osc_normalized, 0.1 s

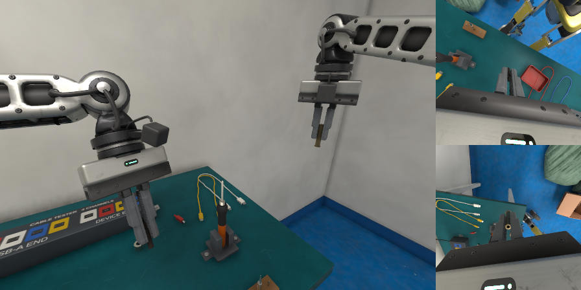R 549 -243 263, 0 0 -100, -57 -82 0, 10. L 346 108 170, -30 -27 -91, -71 70 3, 7. Base. Camera 133 0 387, 94 0 -34, 0 -100 0

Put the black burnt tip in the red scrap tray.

[0.000, 0.000, 0.000, 0.000, 0.000, 0.000, 0.99, -0.084, 0.088, -0.065, -0.055, 0.056, -0.021, 1.00, 0.000, 0.000, 0.000]
